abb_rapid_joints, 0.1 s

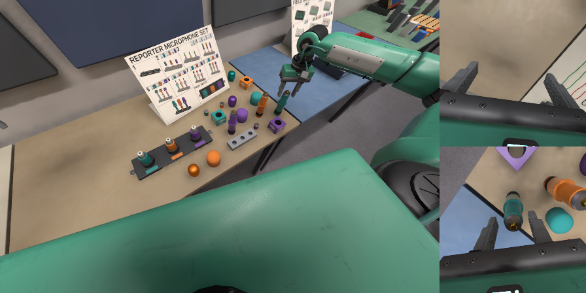R joints 88 73 -90 103 -91 88 -131, 537 -464 123, -1 0 -100, 35 94 0, 50. L joints 99 80 -75 113 -79 111 -107, 448 459 298, -1 0 -100, -60 80 1, 110. Torso joints 594. Base. Camera 118 -20 568, 48 -15 -86, -30 -95 0
T_ROB_R: MoveAbsJ [87.7,73.5,-90.3,102.7,-91.0,87.8,-130.6], vmax, fine, tool0;
T_ROB_R: g_MoveTo 50.4;
T_ROB_L: MoveAbsJ [99.0,80.3,-75.3,113.4,-78.6,111.4,-107.4], vmax, fine, tool0;
T_ROB_L: g_MoveTo 110.0;
Set_torso [593.7];
Set_base [0.0,0.0,0.0];

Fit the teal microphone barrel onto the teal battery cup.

T_ROB_R: MoveAbsJ [85.8,73.3,-90.8,102.5,-92.1,85.5,-130.5], vmax, fine, tool0;
